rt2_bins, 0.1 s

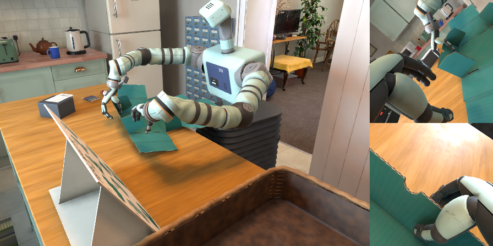R 636 -45 54, -27 24 -93, 96 -5 -29, 29, tips 13 18 104, 17 60 105, 4 61 105. L 624 258 123, 7 -43 -90, -17 88 -43, 50, tips 12 -8 104, 18 -71 106, 3 -71 105. Base. Camera 912 1093 522, -44 -80 -41, -88 48 -1

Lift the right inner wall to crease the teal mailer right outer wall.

0 128 128 128 128 128 128 161 128 128 128 128 128 128 128 128 128 127 131 116 128 128 128 95 128 128 128 128 128 128 128 128 128 128 128 128
